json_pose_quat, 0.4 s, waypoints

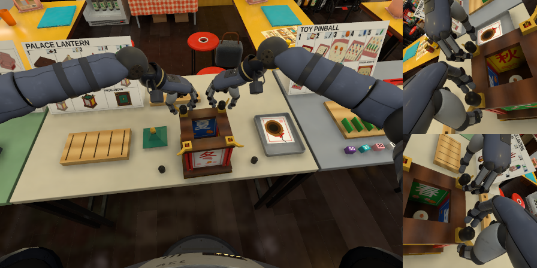R 559 -70 218, 0 -1 -100, 29 96 -1, 37, tips 15 21 124, 24 73 125, 6 73 125, -10 40 64, -21 38 57. L 541 60 218, 0 0 -100, -46 89 0, 37, tips 15 -21 124, 24 -72 125, 6 -73 125, -10 -40 63, -22 -39 57. Base. Head 0 56. Camera 121 0 693, 56 0 -83, 0 -100 0
{"right": {"position": [0.559, -0.070, 0.218], "rotation": [0.002, 0.146, 0.989, -0.005], "gripper": 0.037, "thumb": [0.015, 0.021, 0.124], "index": [0.024, 0.073, 0.125], "middle": [0.006, 0.073, 0.125], "ring": [-0.010, 0.040, 0.064], "little": [-0.021, 0.038, 0.057]}, "left": {"position": [0.541, 0.060, 0.218], "rotation": [0.001, -0.235, 0.972, 0.001], "gripper": 0.037, "thumb": [0.015, -0.021, 0.124], "index": [0.024, -0.072, 0.125], "middle": [0.006, -0.073, 0.125], "ring": [-0.010, -0.040, 0.063], "little": [-0.022, -0.039, 0.057]}, "base": [0.000, 0.000, 0.000], "head": [-0.002, 0.978]}

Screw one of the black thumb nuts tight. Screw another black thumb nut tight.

{"right": {"rotation": [-0.001, -0.223, 0.975, -0.001], "ring": [-0.010, 0.040, 0.065]}, "left": {"position": [0.542, 0.060, 0.218], "rotation": [0.000, -0.570, 0.822, 0.000], "middle": [0.006, -0.073, 0.126], "ring": [-0.010, -0.040, 0.066], "little": [-0.021, -0.039, 0.058]}, "base": [0.000, 0.000, -0.001]}
